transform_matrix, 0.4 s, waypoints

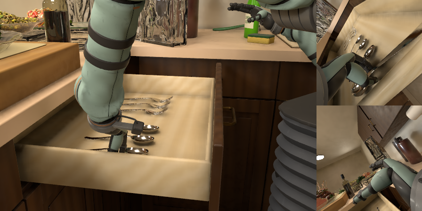R 455 -27 305, 15 99 3, 92 -15 37, 81, tips 13 -10 103, 18 89 104, 3 90 105. L 309 504 18, 1 14 -99, -70 71 9, 23, tips 12 -22 104, 18 -57 105, 3 -57 105. Camera -248 775 370, 77 -54 -34, -57 -82 0
right matrix: -0.371 0.917 0.146 0.455 0.026 -0.148 0.989 -0.027 0.928 0.370 0.031 0.305; gripper: 0.081; thumb: 0.013 -0.010 0.103; index: 0.018 0.089 0.104; middle: 0.003 0.090 0.105
left matrix: -0.711 -0.703 0.011 0.309 -0.696 0.705 0.136 0.504 -0.103 0.089 -0.991 0.018; gripper: 0.023; thumb: 0.012 -0.022 0.104; index: 0.018 -0.057 0.105; middle: 0.003 -0.057 0.105

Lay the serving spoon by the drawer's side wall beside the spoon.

right matrix: -0.372 0.917 0.146 0.455 0.025 -0.148 0.989 -0.027 0.928 0.371 0.032 0.305
left matrix: -0.709 -0.705 0.025 0.310 -0.696 0.705 0.135 0.498 -0.113 0.078 -0.991 0.055; gripper: 0.029; thumb: 0.012 -0.017 0.104; index: 0.018 -0.061 0.105; middle: 0.003 -0.061 0.105
